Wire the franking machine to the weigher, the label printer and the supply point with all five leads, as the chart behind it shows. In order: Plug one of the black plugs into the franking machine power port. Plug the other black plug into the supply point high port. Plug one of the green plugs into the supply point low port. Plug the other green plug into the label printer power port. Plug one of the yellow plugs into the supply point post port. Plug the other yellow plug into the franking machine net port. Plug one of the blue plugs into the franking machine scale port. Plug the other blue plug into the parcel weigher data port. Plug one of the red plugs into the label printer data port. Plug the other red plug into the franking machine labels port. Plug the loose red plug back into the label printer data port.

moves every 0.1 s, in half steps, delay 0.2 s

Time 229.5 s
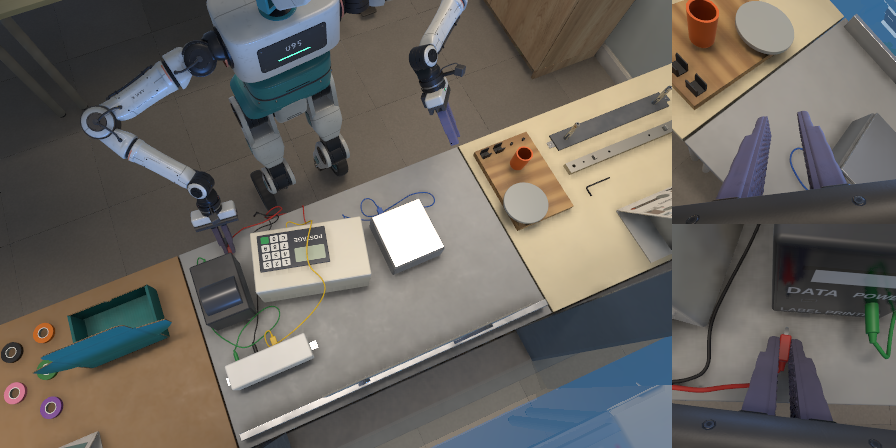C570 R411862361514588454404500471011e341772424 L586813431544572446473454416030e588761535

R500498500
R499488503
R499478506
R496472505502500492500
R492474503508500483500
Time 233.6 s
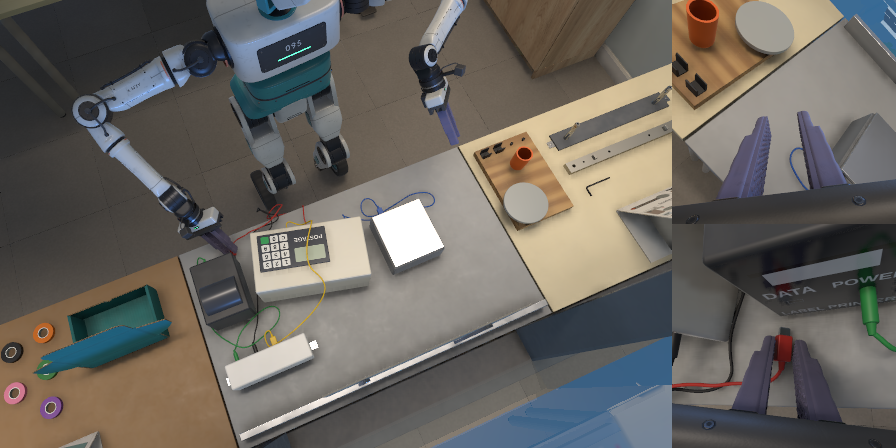C570 R413861360546582466411542482020e337766429 L586813431544572446473454416030e588761535

hold
hold
R501500502
R505502504499500513500
R508504504495498529500
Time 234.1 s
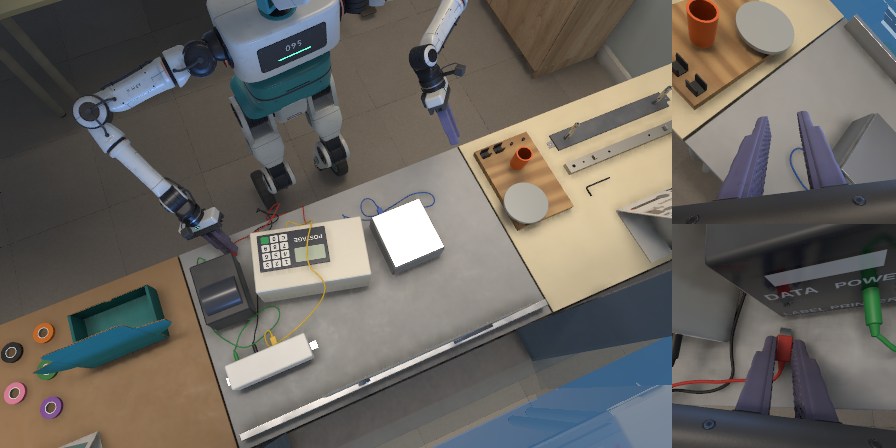C570 R413861360546582466411542482017e337766429 L586813431544572446473454416030e588761535

R507506500493500536496
R503508498492500539490
R501510497492500539500e529532464
R501510497494500535500e531526463
R499508498495500522500e522518476
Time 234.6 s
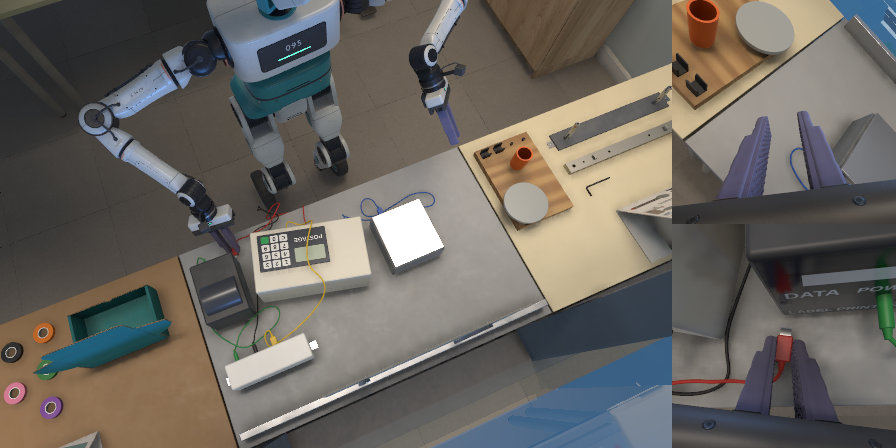C570 R414862361524589462404518480016e341771424 L586813431544572446473454416030e588761535

hold
hold
hold
hold
R496490505
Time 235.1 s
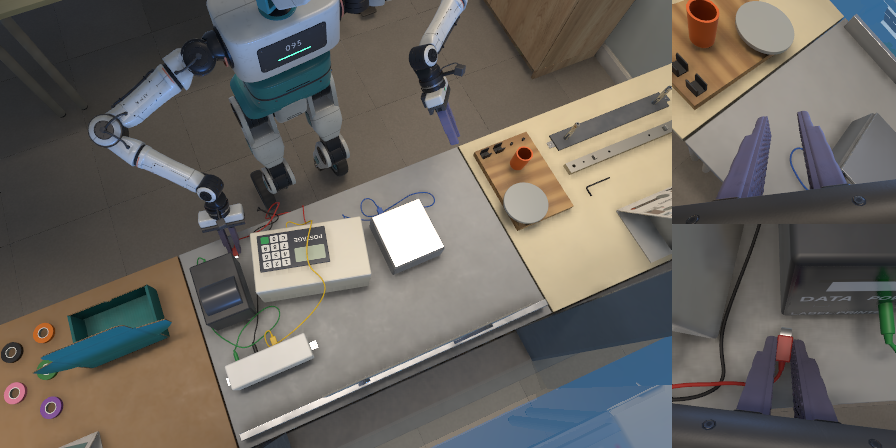C570 R415862361509591459402501480016e345775419 L586813431544572446473454416030e588761535

R491472508500498500500
R481450503500490500500
R468442495501482502500
R466458484501478502500
R471484481500480500500
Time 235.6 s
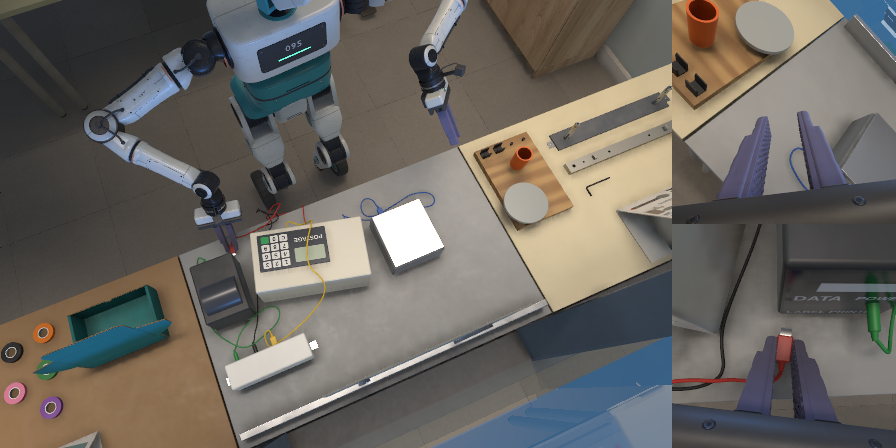C570 R412856362510591459403500476016e342771422 L586813431544572446473454416030e588761535

R483504485499488498500
R494516492500496500500
R501516497
hold
hold
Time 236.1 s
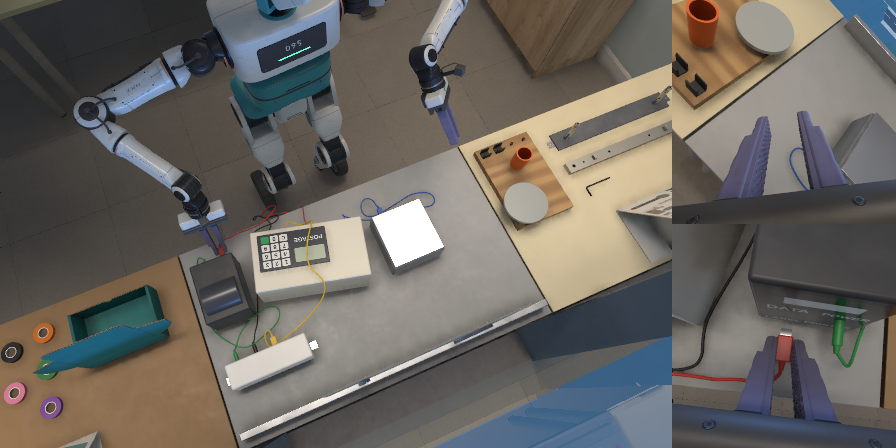C570 R406852358515591461407500463016e339767427 L586813431544572446473454416030e588761535

hold
hold
R501498497
R503496493497498499500
R505496489496498498500
R504496488496500498500
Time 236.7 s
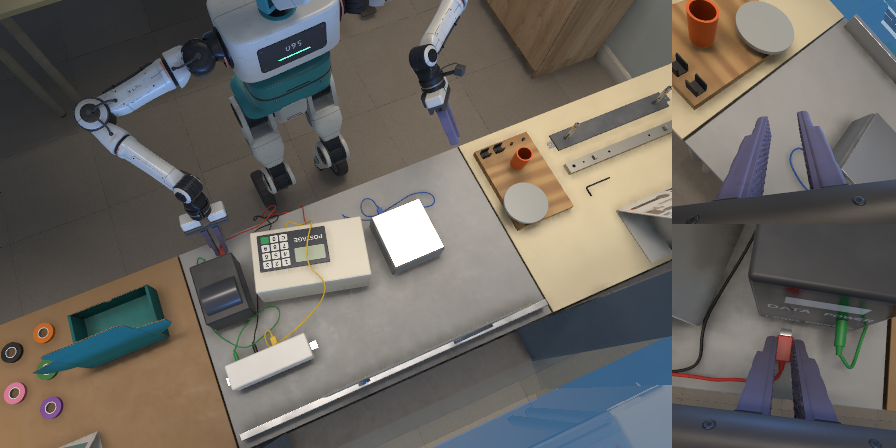C570 R407853358515591461407500463016e339767426 L586813431544572446473454416030e588761535

R504498488
R505498489
R505500489
R505500489
R507498488
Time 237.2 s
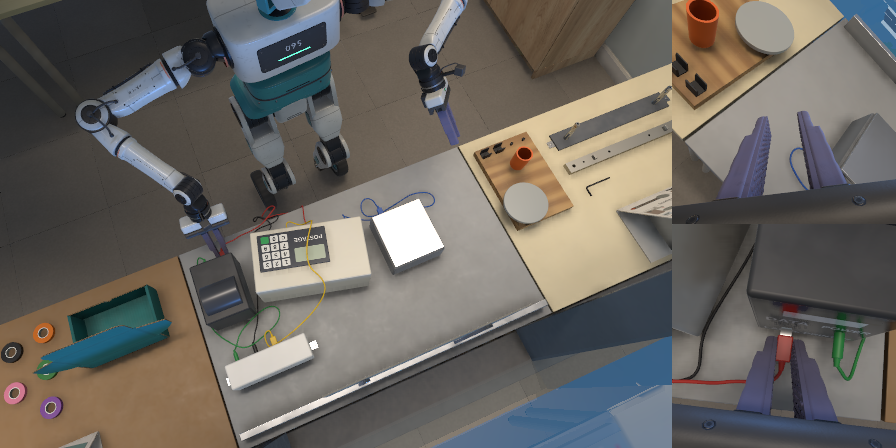C570 R408852355517590459407500463016e339768425 L586813431544572446473454416030e588761535

R506500487
R506500484
R507500481
R509500477
R510500475
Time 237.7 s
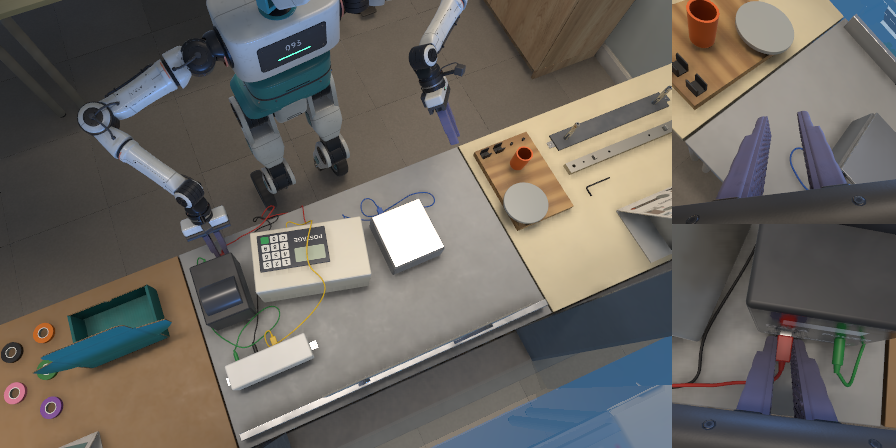C570 R409852354516590460407500463016e341769424 L586813431544572446473454416030e588761535

R508500476
R510500472
R501502497500500500500
hold
hold
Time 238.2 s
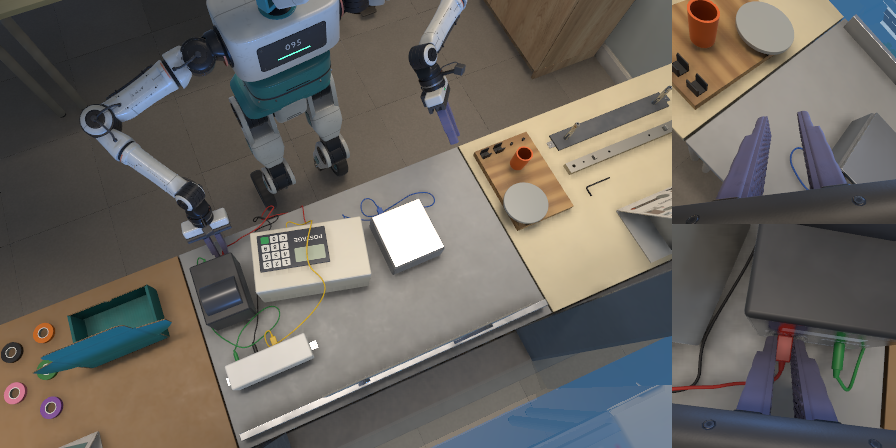C570 R409852352515591462407500463016e342770422 L586812431544572446473453416030e588761535

hold
hold
hold
R500502500
R498502504
hold
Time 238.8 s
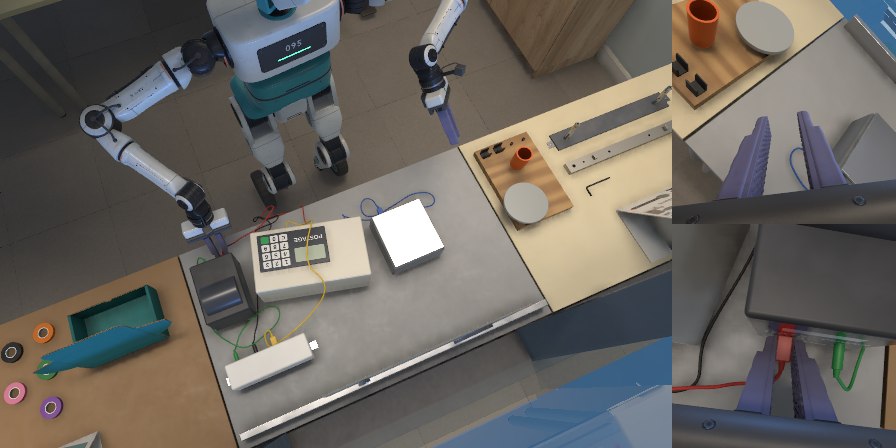C570 R409852352515591462407500463016e342770422 L586813431544572446473454416030e588761535

R499502506
hold
hold
R500500500500500500500
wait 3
R498500501500500500514
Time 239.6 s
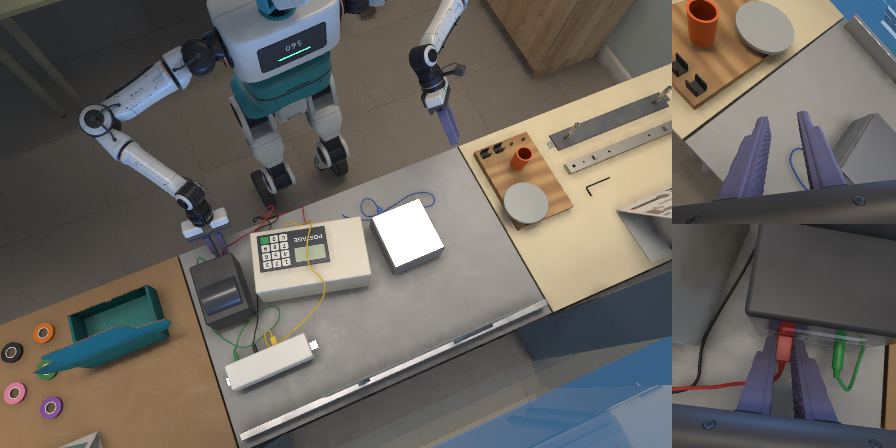C570 R409852352516591461407500463016e341770423 L586813431544572446473454416030e588761535

hold
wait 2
R499494503
R496478512503500501500
R491458523
R487436530499500503500
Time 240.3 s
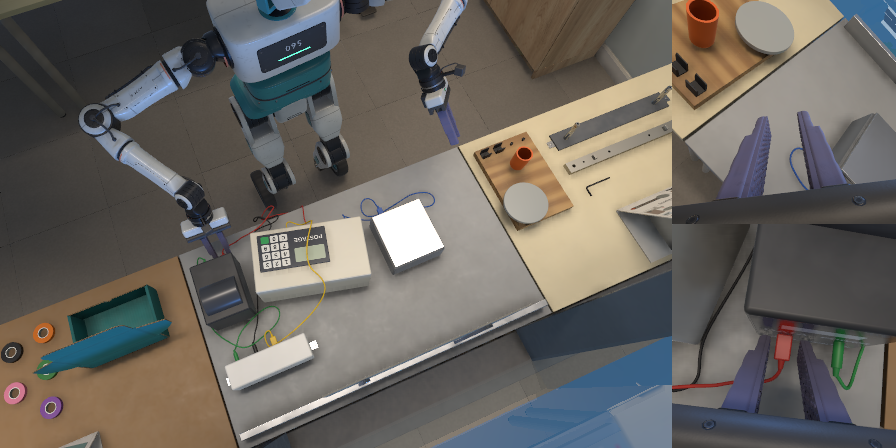C570 R409852353516591461407500463030e341769423 L586813431544572446473454416030e588761535

R485420536501500504500
R485406539501500504500
R485406539
R488416532502500499500
R490436525501500494500
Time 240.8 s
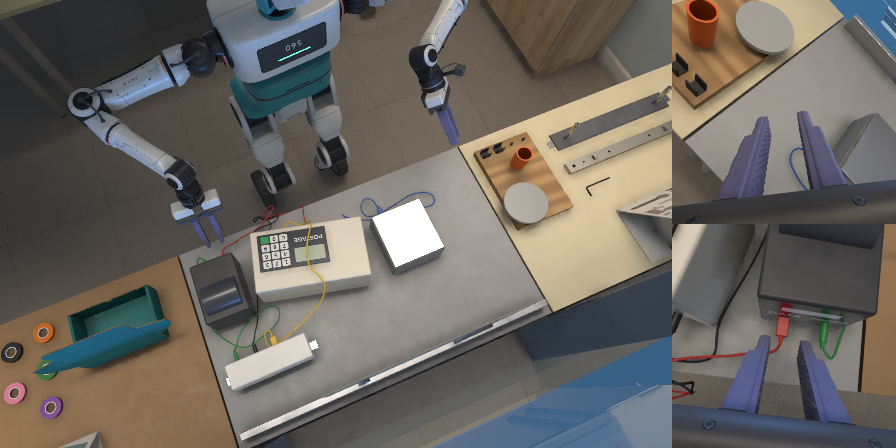C570 R405831362513591461407497463030e335761433 L586813431544572446473454416030e588761535

R494456516
R497474509
R501488504
hold
R500500500
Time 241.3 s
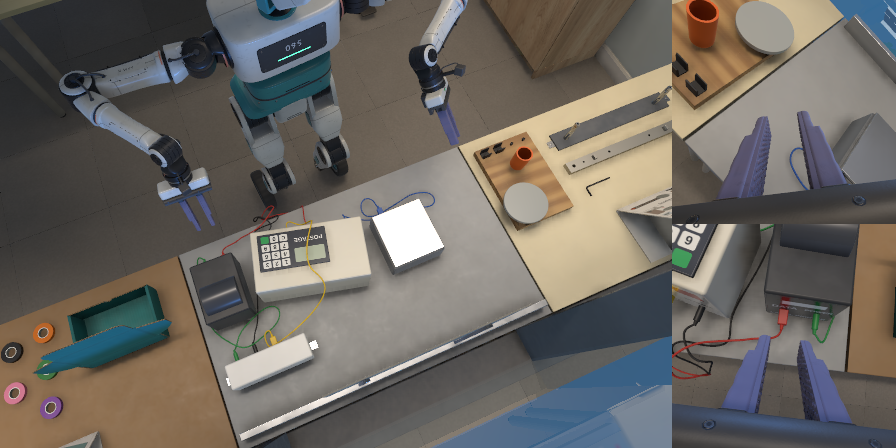C570 R403818368515591461407500463030e332757439 L586813431544572446473454416030e588761535

hold
hold
hold
hold
hold
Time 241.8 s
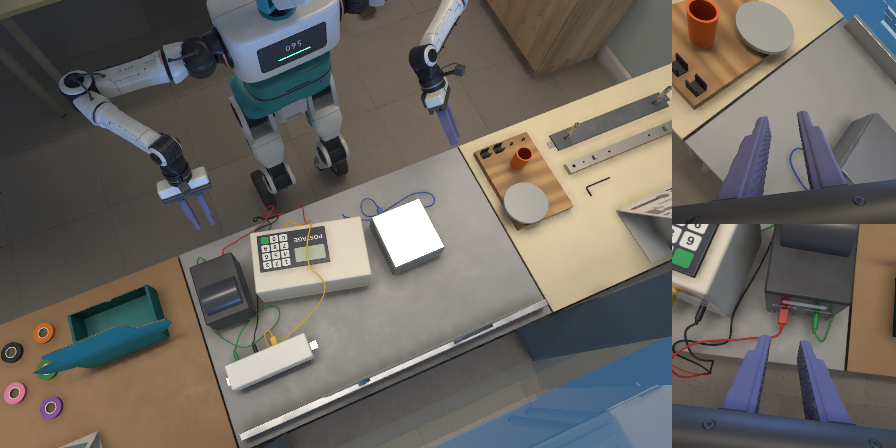C570 R403817368515591461407500463030e332757439 L586813431544572446473454416030e588761535

hold
hold
hold
hold
hold
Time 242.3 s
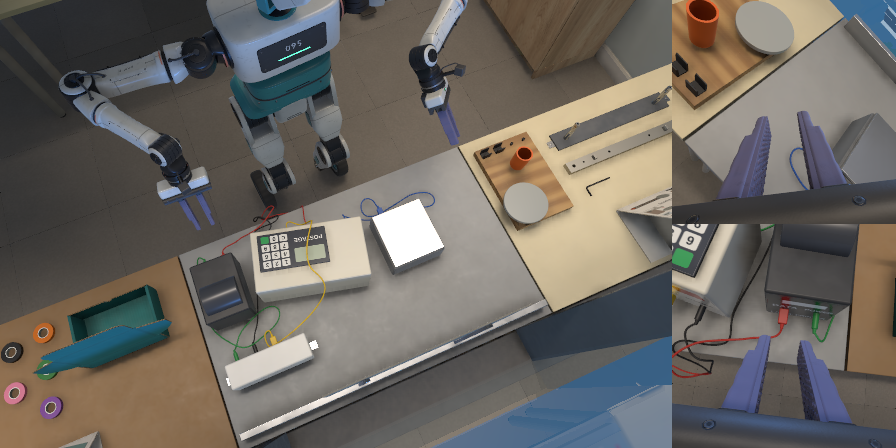C570 R403817368515591461407500463030e332757439 L586813431544572446473454416030e588761535

done
